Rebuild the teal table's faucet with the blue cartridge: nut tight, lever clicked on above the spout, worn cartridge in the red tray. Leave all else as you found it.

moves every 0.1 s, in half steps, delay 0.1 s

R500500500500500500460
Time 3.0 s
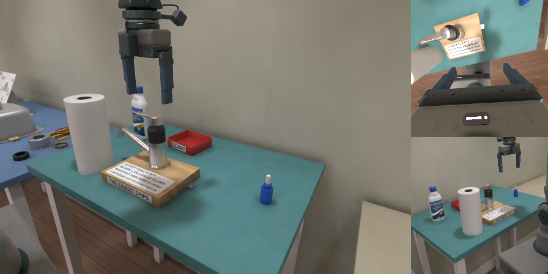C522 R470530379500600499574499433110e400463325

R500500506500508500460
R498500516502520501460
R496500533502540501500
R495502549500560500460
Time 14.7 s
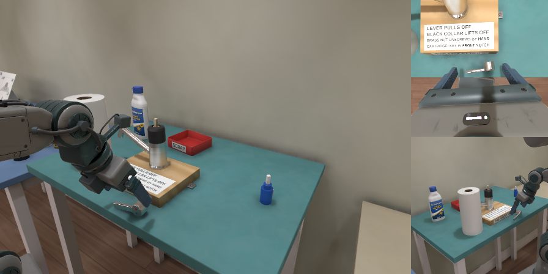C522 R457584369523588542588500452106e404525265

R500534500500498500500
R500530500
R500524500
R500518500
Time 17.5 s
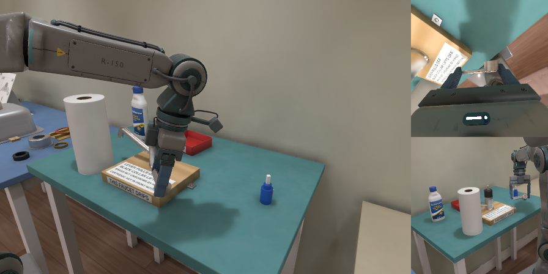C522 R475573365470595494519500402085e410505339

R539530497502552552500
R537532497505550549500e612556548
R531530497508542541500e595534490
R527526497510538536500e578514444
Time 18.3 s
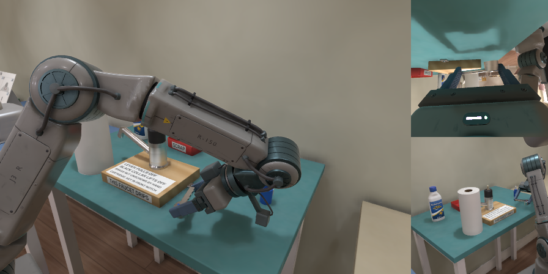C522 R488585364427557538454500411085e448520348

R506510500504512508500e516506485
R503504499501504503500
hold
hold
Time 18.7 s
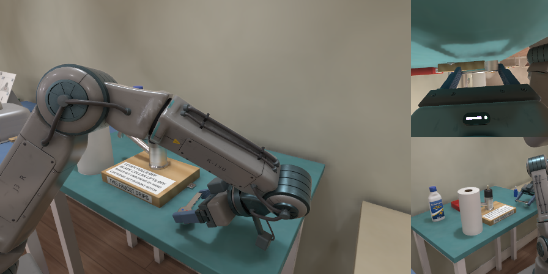C522 R490588364427550547445500416085e453522344

R500504500
R500508500e503500491
R500514500e505500487
R501514498e504502489
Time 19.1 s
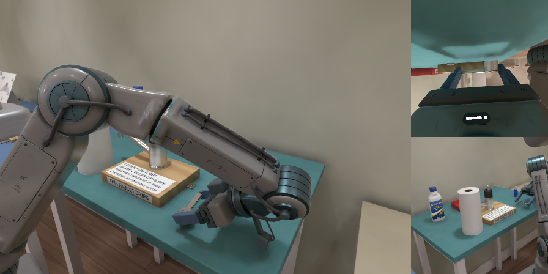C522 R490589364427550547446500416085e453522343

R500514500e504502495
R500510500
R500506500
hold
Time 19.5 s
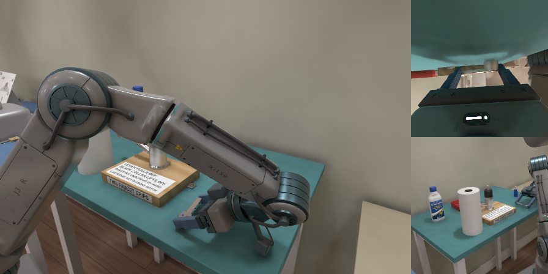C522 R490591364427550547446500416085e454523342

hold
R500504500
R500506500
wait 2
R500506500501500498519
hold
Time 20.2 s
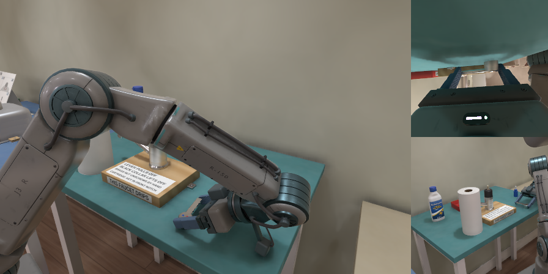C522 R490592364427549547446499416085e454523342

hold
hold
R500496500
R500490500
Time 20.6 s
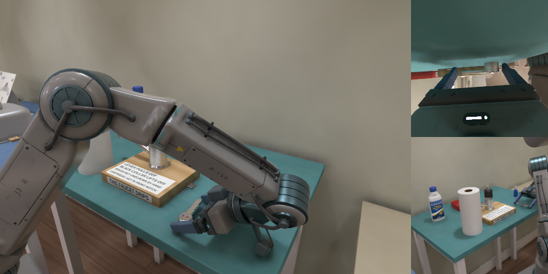C522 R490592364427550547446499416104e454523342

R500478500499500497500
R500468500496500494500
R498462499495500492500
R498464499493500489500
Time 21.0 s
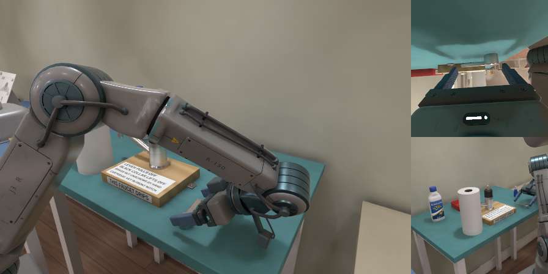C522 R490587364429553546446499416104e452521341

R500474500493500489500
R500488500
hold
hold
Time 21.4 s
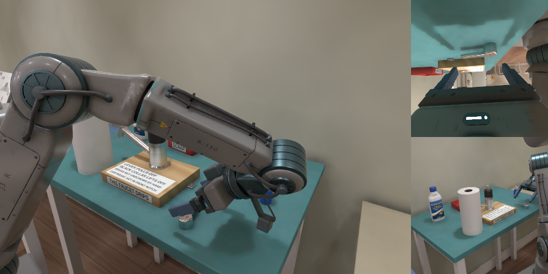C522 R490582364432559544446500416104e447518341

R500498500
R500488500e500490500
R500476500e500476500
R500464500e500464500
R500456500e500458500
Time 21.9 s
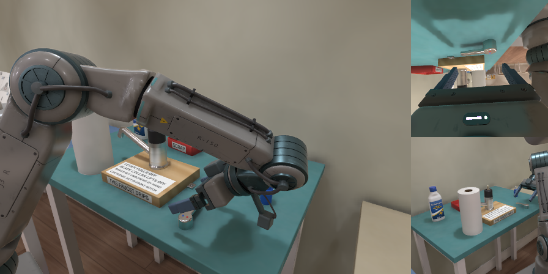C522 R490580364432558544446500416104e447516341

R500446500e498456499
R500450500e498458499
R500462500e500460500
R500464500e502460501
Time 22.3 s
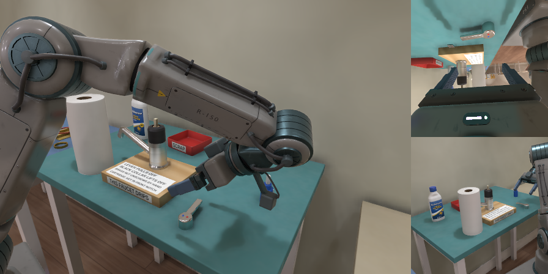C522 R490569364432559544446500416104e447506341

R500460500e500458500
R500458500e500458500
R500460500e500458500
R500456500e500458500
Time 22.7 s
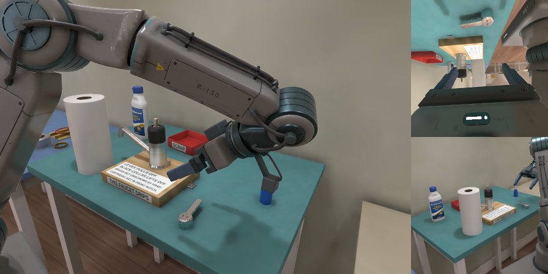C522 R490560364432558544446500416104e447497341

R500458500e500458500
R500458500e500458500
R500460500e500458500
R500458500e500458500
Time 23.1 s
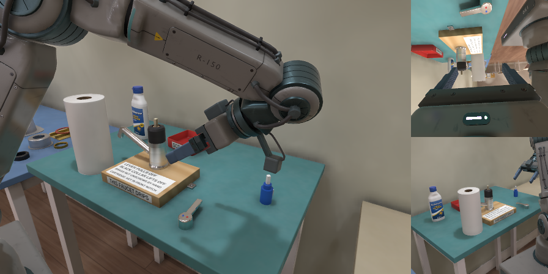C522 R490551364432558544446500416104e447488341

R500460500e500458500
R500466500e502460501
R500476500e504466501
R500488500e502482501
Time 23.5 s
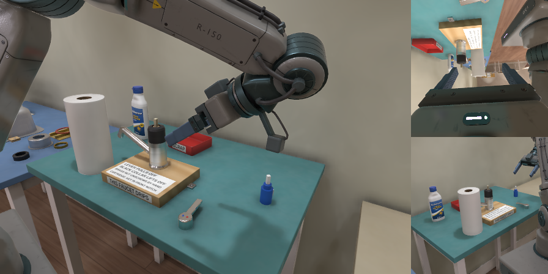C522 R490543364432558544446500416104e447479341

hold
hold
hold
hold
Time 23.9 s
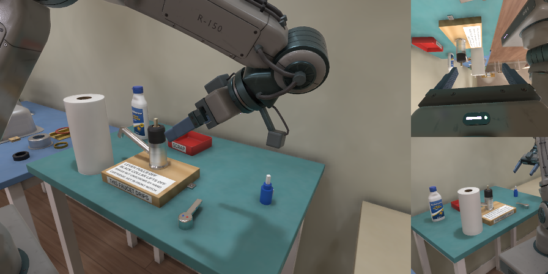C522 R490541364432558544446500416104e447477341

R489498519495500492462
R478496543488500481500
R459496572476500466500
R449500592469502452500
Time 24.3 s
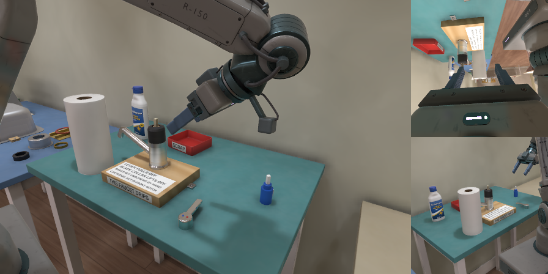C522 R487541370438568540446499416066e442474342

R443502603466500447500
R444506605464500446500
R447514604464502446500
R449522598467502450500
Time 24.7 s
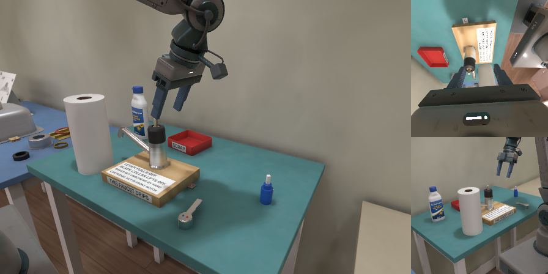C522 R475542393470594518446499416066e420466341

R457538582473500458500
R468556563480500467500
R482572536490502481500
R494574511
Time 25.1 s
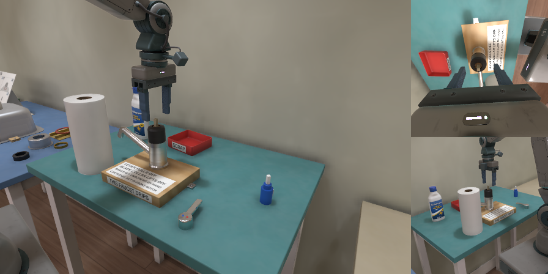C522 R467552409499600500446500416066e413466344

R503560499500500500500
R501538498
R500518500
hold
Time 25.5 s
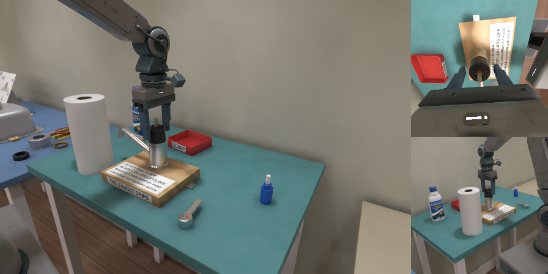C522 R467563410500600500445500416066e415467349

hold
hold
R500498500500500500476
hold
hold
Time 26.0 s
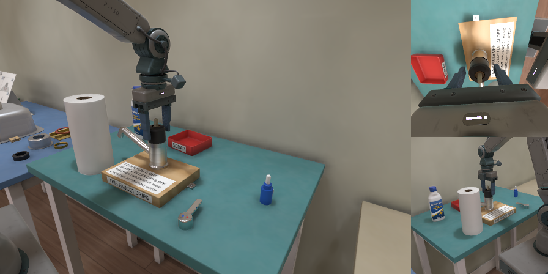C522 R467564410500600500445500416058e415467349

hold
hold
R501492498
R501482498
R498466499
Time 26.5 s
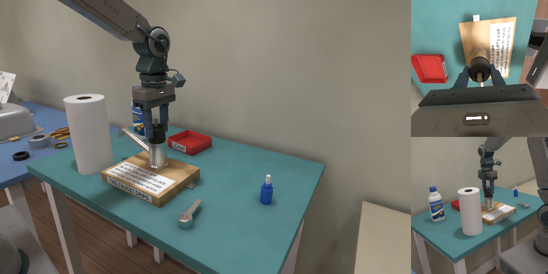C522 R467562410500600500445500416047e415467349

R500452500
R500436500
R500430496
R501448473
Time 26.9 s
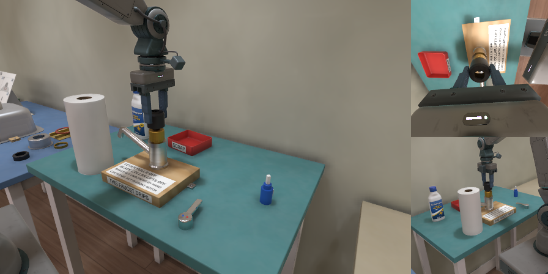C522 R467551410500600500445500416047e413466345

R503478446
R505516423
R506552415
R506582426
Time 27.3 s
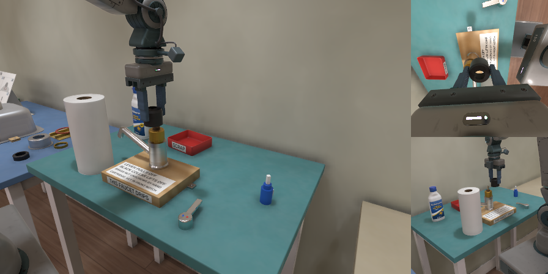C522 R467549397500600500445500416047e409464337

R505598446
R501606468
R500604483
R500582494
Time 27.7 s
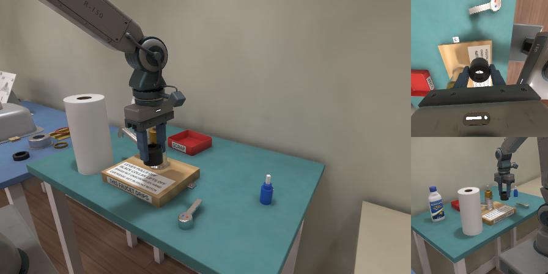C522 R468571386499600500445500416047e411464337

R501556498
R500536500
R500524500
R502512501
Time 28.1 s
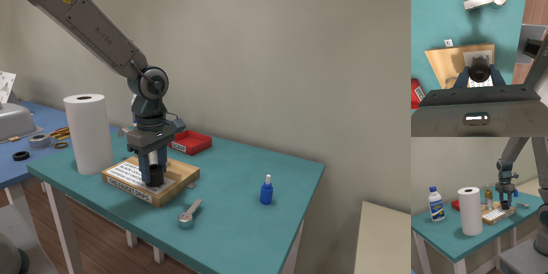C522 R468583386500600500445500416047e415466344

hold
hold
R500504500500500500520
hold
hold
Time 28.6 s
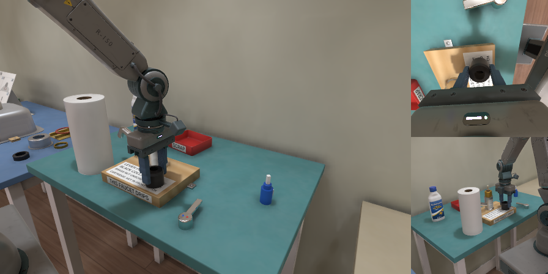C522 R468583386500600500445500416055e416466345

hold
R500494500
R500486500
R500472500
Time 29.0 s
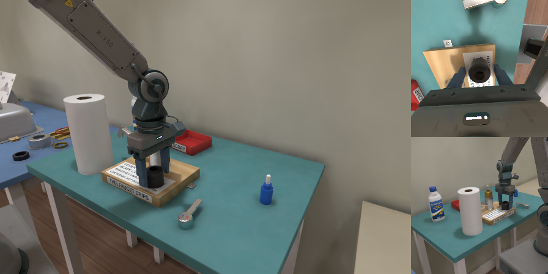C522 R468583386500600500445500416067e416466345

R500456500
R499436502500518500500
R499422504500546500500
R499408515500572500500
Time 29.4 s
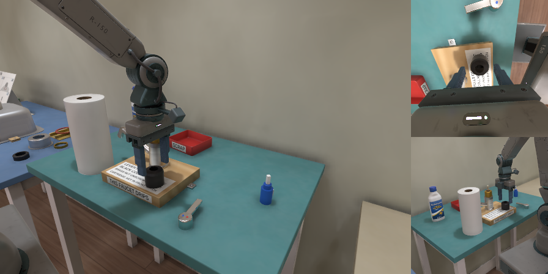C522 R468574386500600500441500419067e412465340

R499398532499588502500
R496404556499596502500
R494426585499600502500
R494470592499596502500
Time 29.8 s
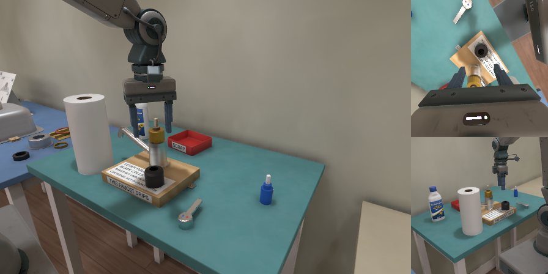C522 R468553393500600500405500468067e408464335

R494522579499588502500
R498558552499564502500
R500572523500530500500
R500564504
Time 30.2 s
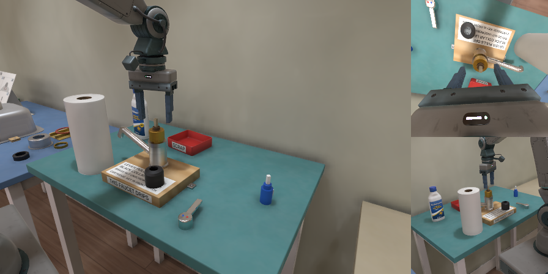C522 R467555409499600500405499530067e413466346

R499546497
R500526500
R500510500
R500502500
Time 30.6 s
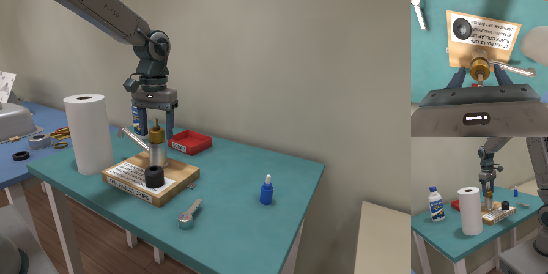C522 R467565410500600500406500533067e414467350

hold
hold
R500500500500500500460
R500500500500500500460
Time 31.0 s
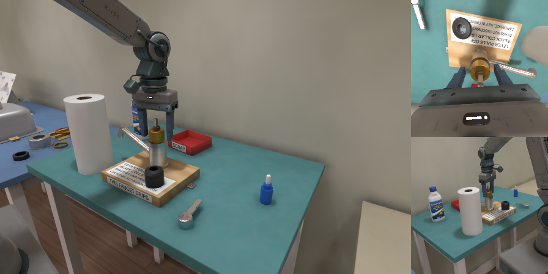C522 R467566410500600500405500533067e414467350

R500500500500500500460
R503500499500500500490
R503500499500484500490
R503500499500458500490
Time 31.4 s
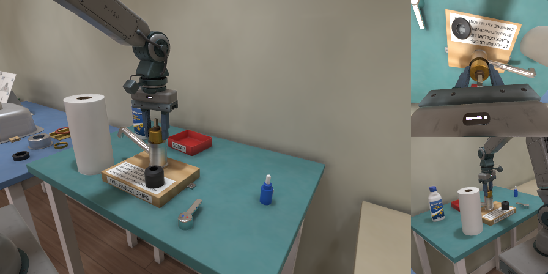C522 R466566410499600500405499531041e414467350

R503500499501430498500
R503500499501404498500
R503498499501390498500
R503498499501388498500
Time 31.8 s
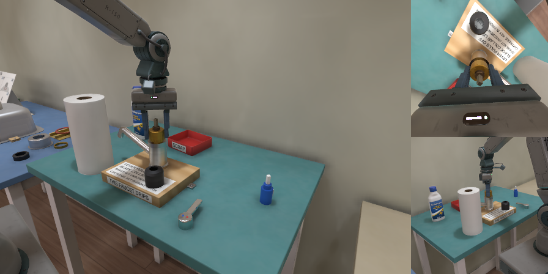C522 R466565410499600499403499474041e415467350

R503498499503388499500
R503498499503386499500
R503498499503386499500
R503498499503386499500
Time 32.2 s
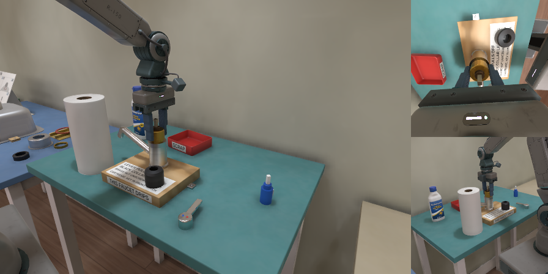C522 R466565410499600498456498410041e417467349

R503498499504386500500
R503498499504388500500
R503498499504388500500
R503498499504386500500
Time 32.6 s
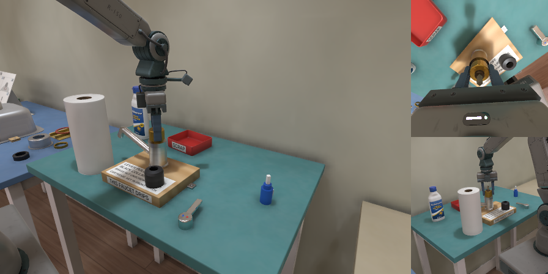C522 R466565410500600498538498407041e418467348

R503498499504386500500
R503498499504388501500
R503500499504388501500
R503498499504386501500
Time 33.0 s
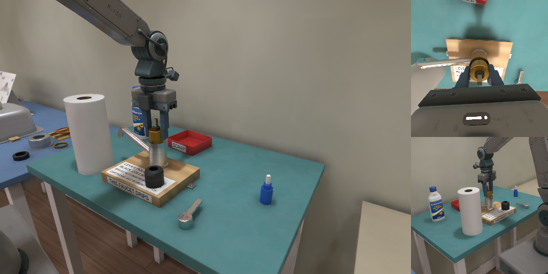C522 R467565410501600499594498467041e419467347

R503498499503386503500
R503498499501388503500
R503498499501388503500
R503496499501386503500
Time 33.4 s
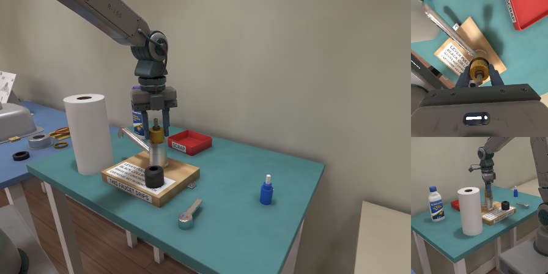C522 R467565410501600500587499549041e420467345

R503496499499386502500
R503496499499388502500
R503494499500388500500
R503494499500386500500
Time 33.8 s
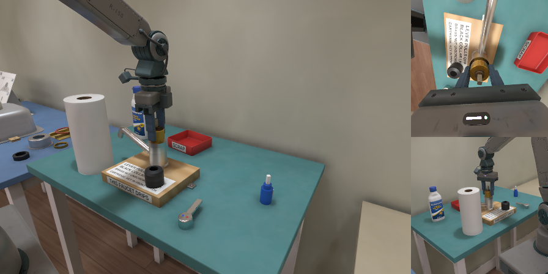C522 R466565410500600500521499598041e421467344

R503492499500396500500
R503492499500414500500
R503492499500444500500
R503492499500474500500
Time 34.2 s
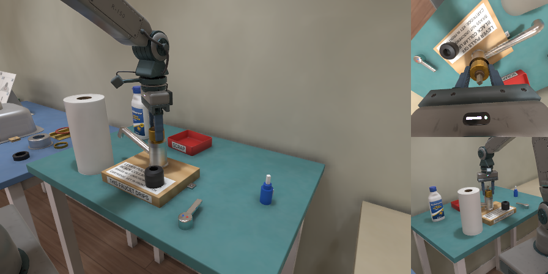C522 R466565410500600500453500588041e423467343

hold
hold
R503492499500502500514
hold
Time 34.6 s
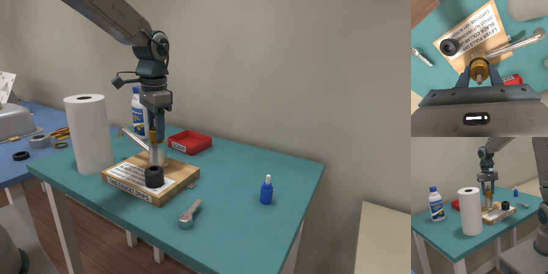C522 R466565410500600500447500585041e423467343

hold
hold
R500502500500504500500
R498500499500528500500
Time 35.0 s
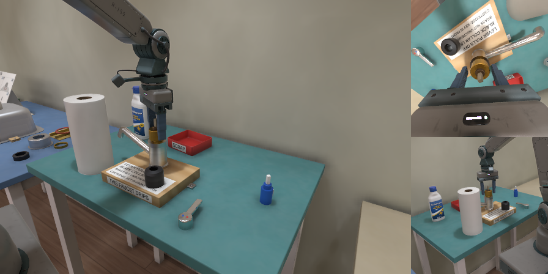C522 R467564410500600500448500585055e423467343

R498500499500558500500
R500500500500584500500
R500500500499602502500
R500500500499612502500
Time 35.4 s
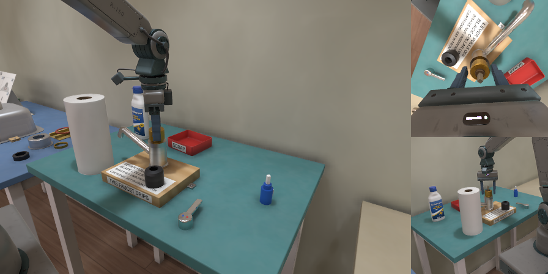C522 R467564410500600501493499600055e422467343

R500502500500614500500
R500502500500614500500
R500500500499612502500
R500500500499612502500
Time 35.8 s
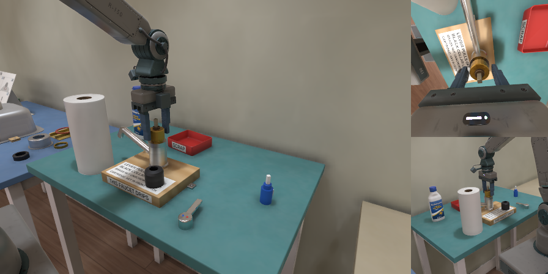C522 R467564410500600501571499571055e420467344

R500500500497614501500
R498500499498614499500
R500500500500612500500
R500500500500612500500
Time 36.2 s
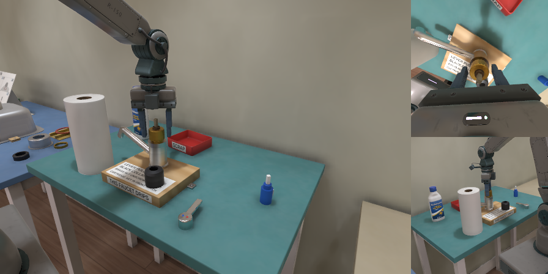C522 R466564410501600500600499494055e419467346

R500500500499614502500
R498502499499614502500
R501500498500612500500
R500500500500612500500
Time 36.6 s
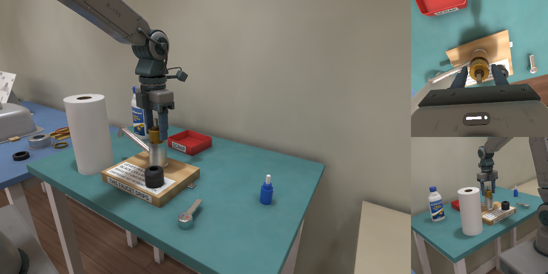C522 R466565410500600500561500421055e418467347

R500500500500614500500
R500502500499614502500
R498500499499612502500
R500500500500612500500
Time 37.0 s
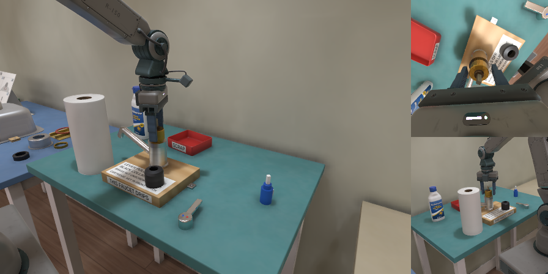C522 R466565410500600500481499402055e417467348

R500500500500614500500
R500500500500614500500
R500500500499612502500
R498502499499612502500
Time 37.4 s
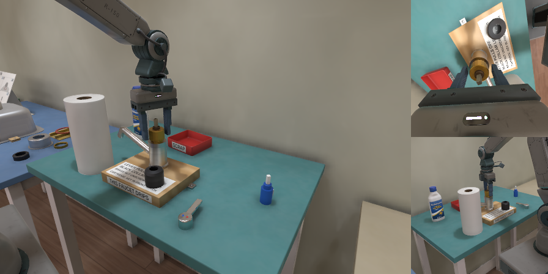C522 R466565410500600500414500449055e415467349

R500502500500610500500
R500500500500594500500
R500498500500574500500
R500500500500542500500
